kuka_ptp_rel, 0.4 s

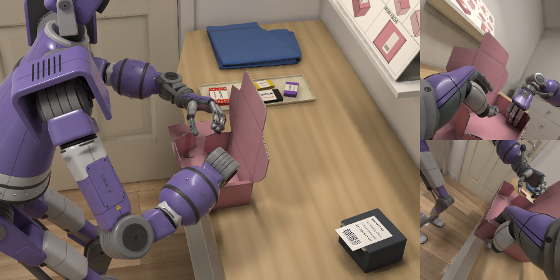R joints 43 37 -33 109 67 -80 -54, 382 -115 774, 0 -7 -100, -4 100 -7, 6, tips 15 37 123, 21 57 125, 4 59 124, -13 59 121. L joints 23 39 -18 100 129 -43 -38, 414 85 868, -11 -94 -33, -89 24 -38, 40, tips 15 -21 125, 21 -74 125, 4 -77 126, -13 -78 122. Torso joints 425. Base. Camera 143 -1427 2023, 15 78 -61, 98 -18 0

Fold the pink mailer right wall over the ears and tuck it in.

R: PTP_REL {A1 -1.23, A2 0.71, A3 1.92, A4 -1.33, A5 4.21, A6 1.68, A7 -4.22}
R: GRIP(0.0)
R: SET_index({index_x -0.1, index_y -2.8, index_z -0.3})
R: SET_middle({middle_x -0.1, middle_y -2.4, middle_z -0.4})
R: SET_ring({ring_x 0.0, ring_y -1.1, ring_z 0.1})
L: PTP_REL {A1 4.91, A2 5.54, A3 -3.73, A4 4.25, A5 -5.97, A6 0.34, A7 -2.35}
L: GRIP(26.0)
L: SET_thumb({thumb_x 0.3, thumb_y -4.0, thumb_z -0.4})
L: SET_index({index_x 0.0, index_y 4.3, index_z 0.0})
L: SET_middle({middle_x 0.0, middle_y 4.0, middle_z -0.1})
L: SET_ring({ring_x -0.1, ring_y 4.8, ring_z 0.1})
